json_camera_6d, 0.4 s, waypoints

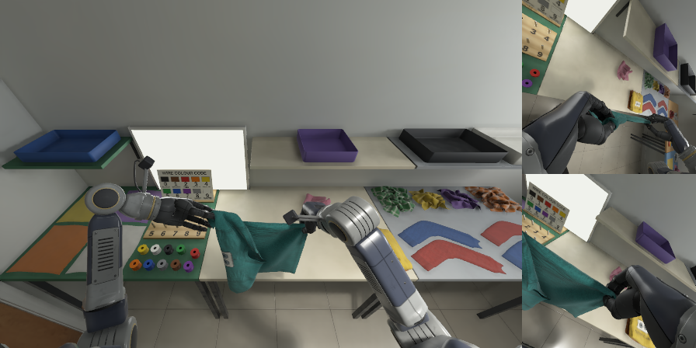R 130 166 561, -9 76 64, 0 -65 76, 0, tips 17 47 121, 21 59 126, 4 55 124, -13 53 122, -28 54 109. L -133 115 518, 95 31 -3, 0 -9 -100, 0, tips 15 -47 121, 21 -61 126, 4 -59 124, -12 -54 122, -28 -57 109. Base. Head 0 40. Camera 1663, 0 -77 -64
{"right": {"position": [0.130, 0.166, 0.561], "rotation": [-0.996, -0.069, -0.056, 0.002, -0.646, 0.763], "gripper": 0.000, "thumb": [0.017, 0.047, 0.121], "index": [0.021, 0.059, 0.126], "middle": [0.004, 0.055, 0.124], "ring": [-0.013, 0.053, 0.122], "little": [-0.028, 0.054, 0.109]}, "left": {"position": [-0.133, 0.115, 0.518], "rotation": [0.308, -0.948, 0.083, 0.000, -0.088, -0.996], "gripper": 0.000, "thumb": [0.015, -0.047, 0.121], "index": [0.021, -0.061, 0.126], "middle": [0.004, -0.059, 0.124], "ring": [-0.012, -0.054, 0.122], "little": [-0.028, -0.057, 0.109]}, "base": [0.000, 0.000, 0.000], "head": [0.002, 0.697]}

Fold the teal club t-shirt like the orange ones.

{"right": {"position": [0.131, 0.167, 0.562], "rotation": [-0.996, -0.069, -0.056, 0.002, -0.646, 0.763], "gripper": 0.000, "thumb": [0.019, 0.064, 0.113], "index": [0.020, 0.042, 0.119], "middle": [0.004, 0.052, 0.122], "ring": [-0.013, 0.053, 0.122], "little": [-0.028, 0.054, 0.109]}, "left": {"position": [-0.132, 0.115, 0.518], "rotation": [0.314, -0.946, 0.076, -0.001, -0.080, -0.997], "gripper": 0.000, "thumb": [0.018, -0.064, 0.112], "index": [0.020, -0.043, 0.120], "middle": [0.004, -0.054, 0.122], "ring": [-0.012, -0.055, 0.122], "little": [-0.028, -0.057, 0.109]}, "base": [0.000, 0.000, 0.000], "head": [0.002, 0.698]}
